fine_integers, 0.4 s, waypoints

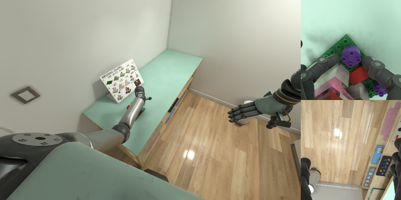R 491 -318 399, 0 0 -100, 0 100 0, 126, tips 0 -75 145, 23 74 147, 0 74 147, -23 74 147. L 625 293 38, 3 1 -100, -85 -53 -3, 34, tips 0 27 144, 23 -80 144, 0 -25 146, -23 -81 144. Base. Head 20 49. Camera 129 26 799, 62 22 -76, 34 -94 0
49124,-31787,39939,9,-31401,-3,12610,0,-7533,14508,2303,7366,14673,0,7366,14673,-2303,7367,14673,62459,29308,3786,-27233,15124,-351,3426,0,2706,14416,2303,-7960,14419,0,-2490,14645,-2303,-8071,14422,0,0,0,3478,8533

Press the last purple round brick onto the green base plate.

49110,-31756,39936,10,-31395,6,12610,0,-7528,14510,2303,7360,14675,0,7360,14675,-2303,7360,14675,63232,26938,5966,-27240,15116,-341,4633,0,3306,14516,2303,-9955,13172,0,-3090,14645,-2303,-10142,13065,7,2,0,3471,8533
